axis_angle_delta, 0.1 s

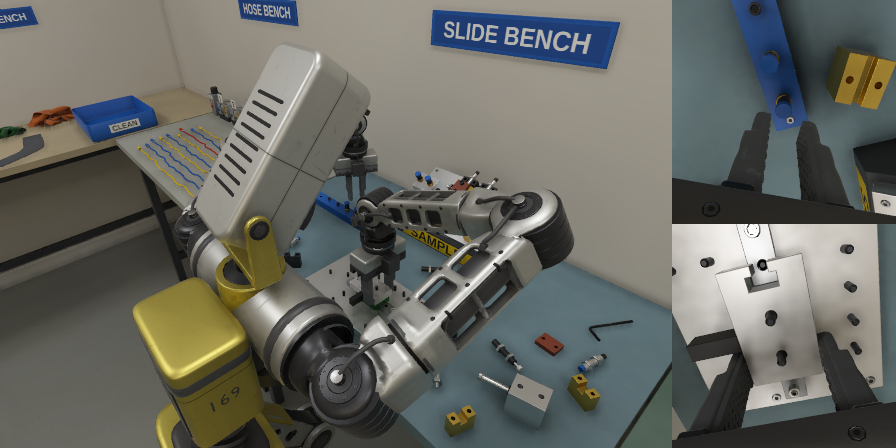R 308 13 53, 0 0 -100, 100 1 0, 49. L 495 299 96, 0 0 -100, 88 -48 0, 22. Base. Camera -136 -461 659, 49 67 -55, 78 -62 -6

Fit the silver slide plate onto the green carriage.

right position: 0.0 0.0 -0.1; rotation: 0.05 1.00 0.00 0.5; gripper: 6.3
left position: 0.0 0.0 0.0
base: 0.0 0.0 0.0
